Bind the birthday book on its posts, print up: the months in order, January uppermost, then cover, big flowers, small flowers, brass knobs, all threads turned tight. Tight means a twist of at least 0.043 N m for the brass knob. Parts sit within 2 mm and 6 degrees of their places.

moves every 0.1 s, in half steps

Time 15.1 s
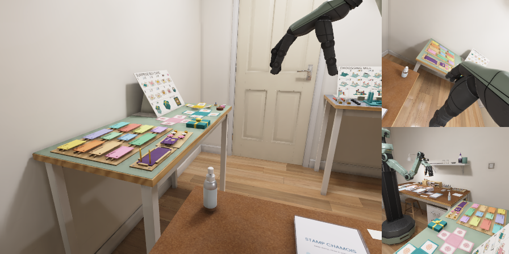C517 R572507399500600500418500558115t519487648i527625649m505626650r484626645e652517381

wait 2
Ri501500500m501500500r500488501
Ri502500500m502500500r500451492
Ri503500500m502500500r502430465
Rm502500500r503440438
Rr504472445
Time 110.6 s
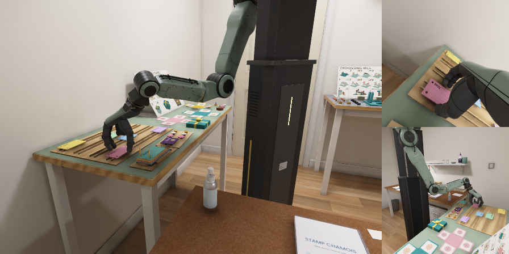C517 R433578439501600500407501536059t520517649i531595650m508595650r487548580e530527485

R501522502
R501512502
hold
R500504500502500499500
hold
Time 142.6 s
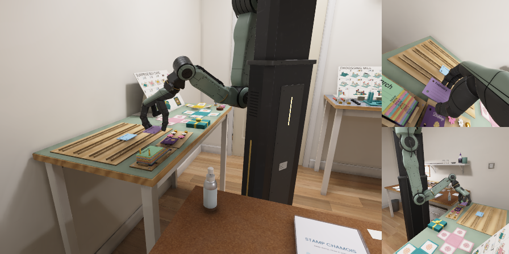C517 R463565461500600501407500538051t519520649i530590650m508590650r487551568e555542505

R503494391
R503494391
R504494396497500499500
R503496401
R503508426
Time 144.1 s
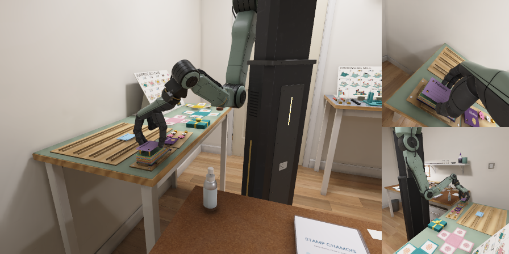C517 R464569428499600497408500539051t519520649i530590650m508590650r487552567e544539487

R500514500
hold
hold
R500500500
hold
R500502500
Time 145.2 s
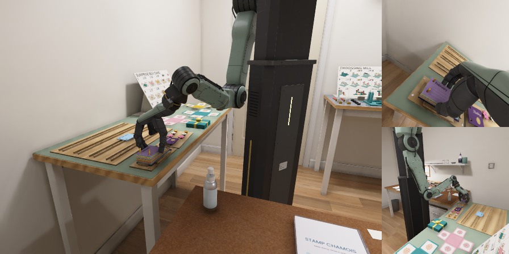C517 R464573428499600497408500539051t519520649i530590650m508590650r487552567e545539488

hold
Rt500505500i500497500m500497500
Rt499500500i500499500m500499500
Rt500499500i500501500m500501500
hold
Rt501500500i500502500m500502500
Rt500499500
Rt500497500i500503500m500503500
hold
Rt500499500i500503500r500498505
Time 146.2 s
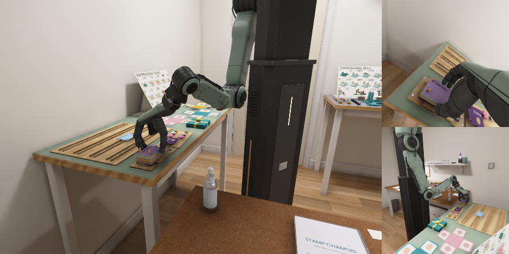C517 R464573428499600497408500539058t519516649i531593650m509594650r487552567e545539488

Rt500501500r500497507
R501488502i500501500r500497509
R501470502r500499507
R490458514t500501500r500499505
R474456537r500500503
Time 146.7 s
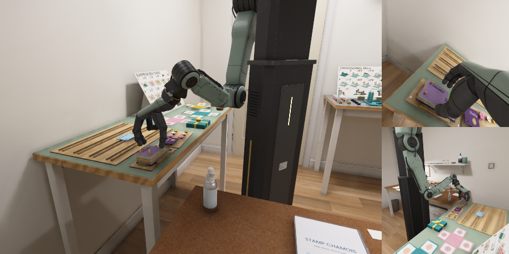C517 R464569429499600497408500538059t519516649i531595650m509595650r487549577e544539488

R460468561
R450488580r500500501
R444502589503500501500
R443506590
R443506590503500501500
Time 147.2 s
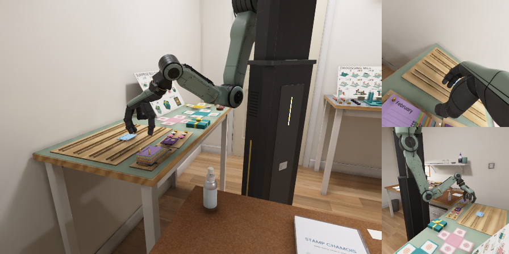C517 R450564451499600498408500538059t519517649i531596650m509595650r487548580e542540494

R443504590
R443504587502500499500
R443506587
R445512583
R451526574
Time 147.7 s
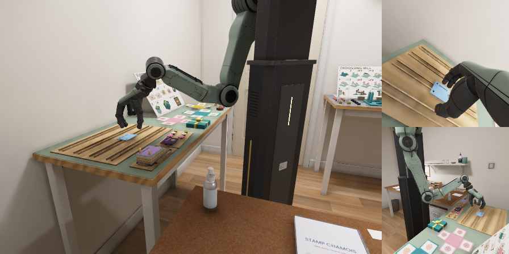C517 R434566475501600499408501538059t519517649i531596650m509595650r487548580e537539500

R467536554
R484540526
R496532508
hold
hold
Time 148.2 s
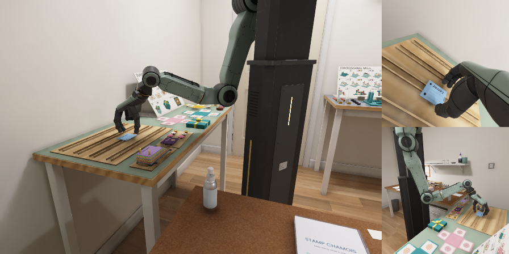C517 R429574483501600499408501538059t519517649i531596650m509595650r487548580e537539502

R501500497
hold
R500508500502500499500
R500520500
R499526498
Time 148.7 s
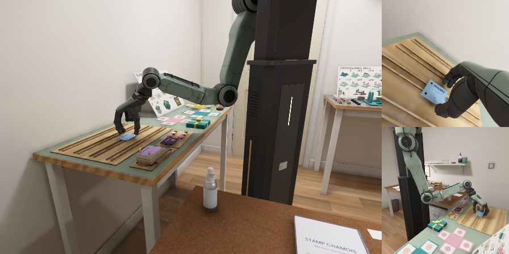C517 R429576483501600500408501538059t519517649i531596650m509595650r487548580e537540502

R500526500
R500518500
hold
hold
hold
Rt500502500i500498500m500498500
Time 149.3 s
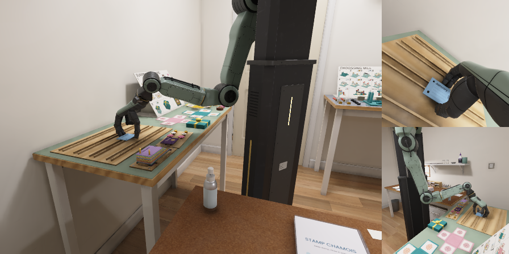C517 R429579483500600500408500538059t519517649i531595650m508595650r487548580e538540502

Rt500505500i500495500m500495500
hold
Rt500505500i500495500m500495500
Rt500500499i500494500m499500500
Ri500494500
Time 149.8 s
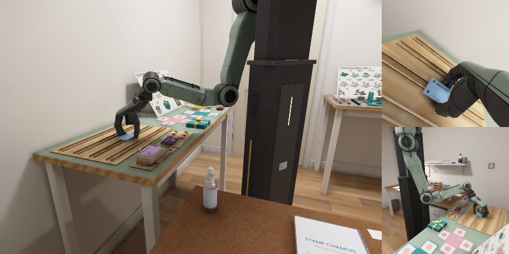C517 R429579483500600500408500538054t519518649i531591651m508592650r487548580e538540502

Ri500494500
Rt500504500i500498499m500498499
Rt501508500i500496499m500496499r500500498
Rt501512499i499495499m500494499r500500496
R502502499i499494499
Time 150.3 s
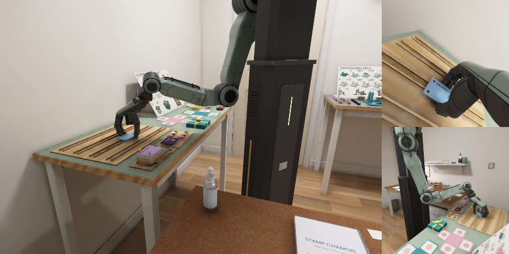C517 R429580483500600500408500538052t520520649i531591650m508591650r487548577e538540502

R502486499i499493499r500500496
R503464498r500500497
R509444484r500500497
R521440466r500501497
R537456444
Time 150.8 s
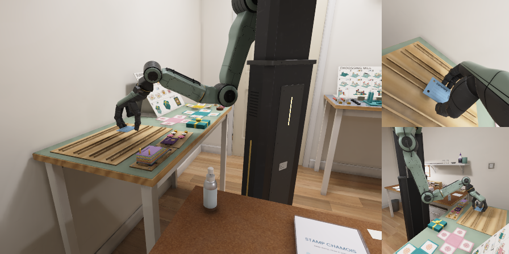C517 R432568477500600500408500538051t520520648i530590650m508591650r487549572e537539501

R549476423r500501497
R555490414
R557494410r500501497
R557494410
R557494410
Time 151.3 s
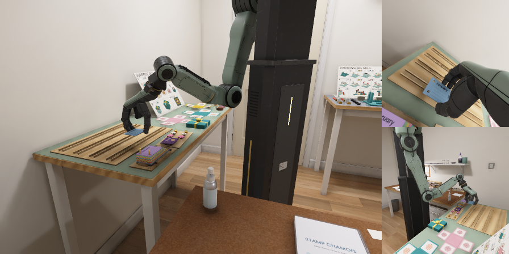C517 R446565456500600500408500538051t520520649i530590650m508590650r487550568e541539495

R557496410i500494499r499502499
R556496411
R552494413
R548496421
R534512447
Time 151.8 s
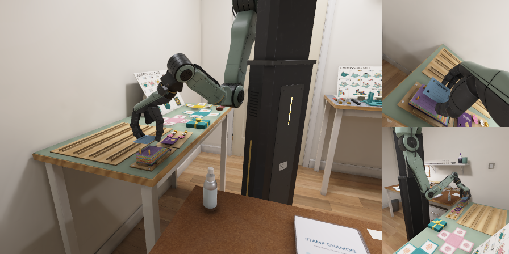C517 R462564430500600500408500538051t520520649i531590650m508590650r486552567e542538486

R518522473
R506518491
hold
hold
R500500500
hold
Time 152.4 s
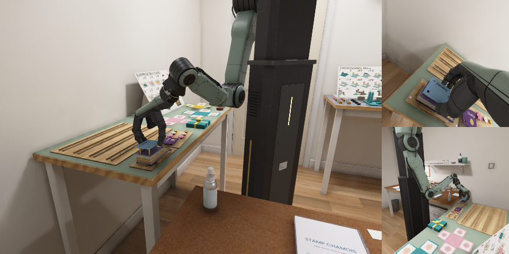C517 R464567428501600500408501538051t520520649i531590650m508590650r486552567e542538485

R502500499
R503500498501498502500
R503506498
R500512500
R498514501
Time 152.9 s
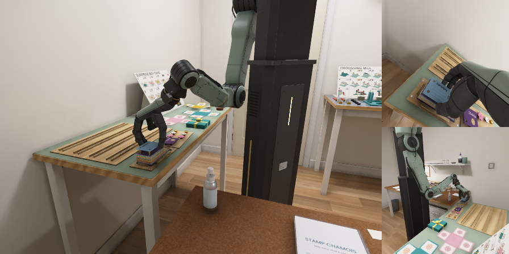C517 R464569428500600501407500537051t520520649i531590650m508590650r486552567e543538486

R500512500
R500508500
hold
hold
hold
R500506500
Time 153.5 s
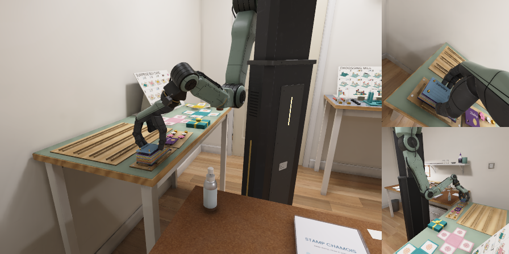C517 R464571428500600500407500537051t520520649i531590650m508590650r486552567e543538486

R500512500
R500510500
hold
hold
Rt500508499i499496500m500496499
Rt500503500i500499500m500499500
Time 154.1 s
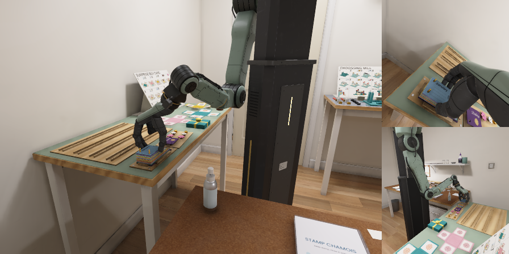C517 R464572428500600500407500538052t520519648i531590650m508590650r486552567e544538487

Rt500499500i500501500m500501500
hold
Rt500499500i500501500m500501500
Rt500499500i500501500m500501500
Rt500498500i500502500m500502500
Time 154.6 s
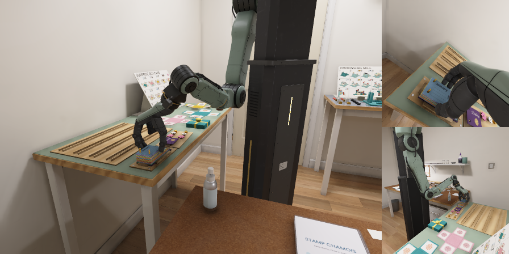C517 R464572428500600500407500537056t519517649i531592650m508592650r486552567e544538487

Rm500502500
Rt500499500i500502500m500502500r500499503
Rt500501500i500502500r500499506
R501496502m500501500r500499506
R502480503r500499506
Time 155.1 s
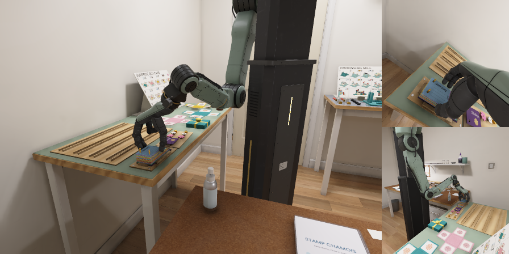C517 R464571428500600500407500537058t519517649i531595650m508595650r486551573e544538487

R504464509r501499505
R512460535499498498500r501498505
R521468566499496498500
R528486587500494500500r500499502
R532502600500492500500
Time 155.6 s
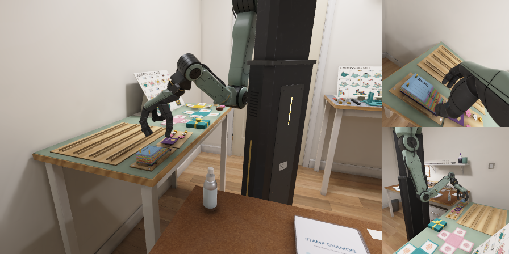C517 R468564441500600500406500535058t519517649i531595650m508595650r487549579e549541495

R531510602500492500500
R532512600502492499500
R529522589503492501500
R524534574501494502500
R514540546
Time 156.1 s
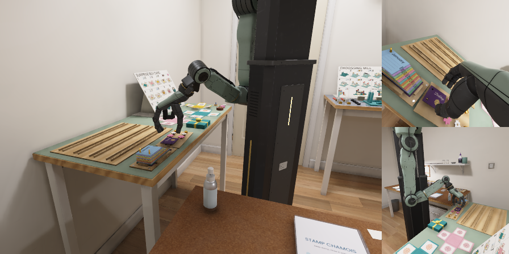C517 R477570468500600499404500527058t519517649i531595650m508595650r487549579e567542515

R505540518
R501524504502500499500
R500508500
hold
hold
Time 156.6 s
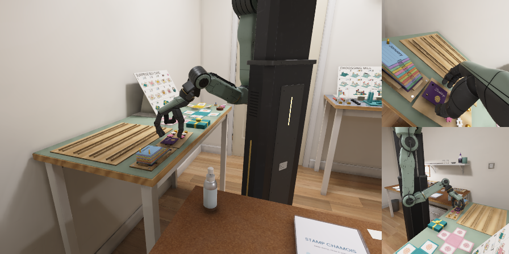C517 R477574469500600500404500527058t519517649i531595650m508595650r487549579e570542518

R502512499500502500500
R501526497500504500500
R500528500
R500522500
R500512500
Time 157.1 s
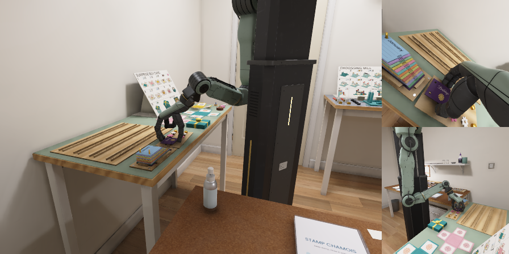C517 R477580469500600500404500529058t519517649i531594650m508594650r487549579e571542518

hold
Rm501501500
Ri500501500
Rt500502500i500498500m501499500
Rt500505500i500495500m500495500
hold
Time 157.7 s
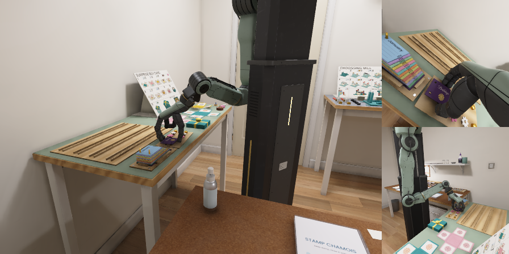C517 R477580469500600500404500529057t519518649i531594650m509594650r487549579e571542518

Ri500495500m500495500
Rt501500500i500495500m500501500
Rt501502500i500499500m500499500
Rt501507500i500498500m500498500r500500499
R503506501t501511499i499496499m500495499r500500496
R503504501t501511499
R501490502t501511499i499494499m500494499r500500496
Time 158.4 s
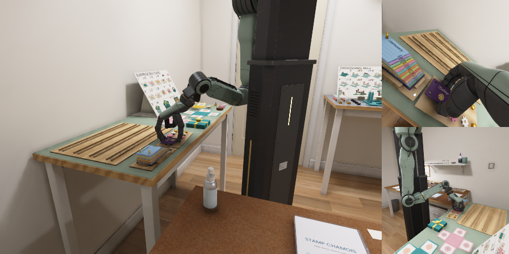C517 R477580469500600500404500529052t519520649i531591650m508591650r487549576e571542518

R499470498r500500497
R497450488500502500500r500500497
R493444476r500501497
R483454451500504500500
R475468428500504500500r500501497
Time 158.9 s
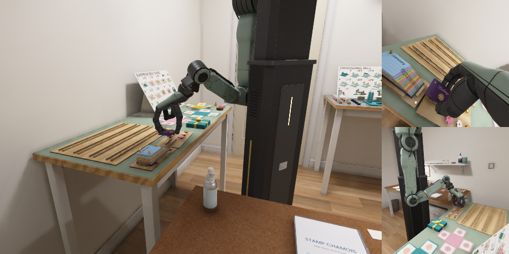C517 R475568463500600499405500531051t519520649i530590650m509590650r487550571e564543512

R471482415502506499500
R471490411499508498500r500501497
R470490409499506498500
R471490411500506500500
R471492415
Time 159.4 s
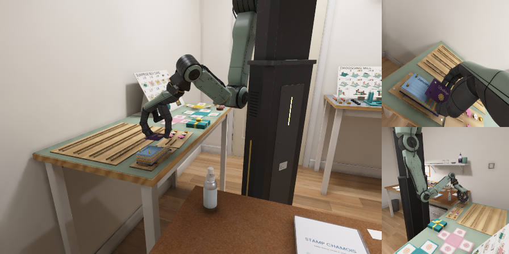C517 R467564438501600500407500537051t519520649i530590650m509590650r487551568e547540493

R476496426498502501500
R485510452498502501500
R493522478
R497516495t500511499i500495500m499495499r500501499
hold
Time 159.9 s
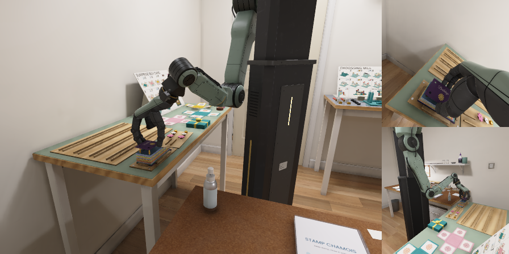C517 R463567427500600500408500538051t519520649i530590650m509590650r487551568e542537484

R501500502
hold
hold
hold
R502500499497500499500
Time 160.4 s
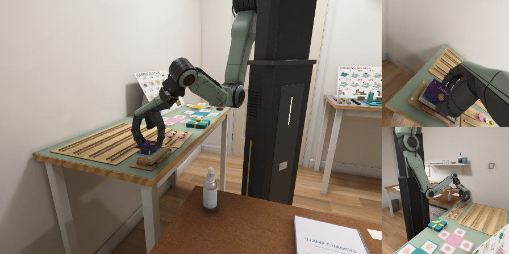C517 R463567427500600500407500538051t519520649i531590650m508590650r487552567e542538485

R502506499
R500512500
R500514500
R500512500
R500508500
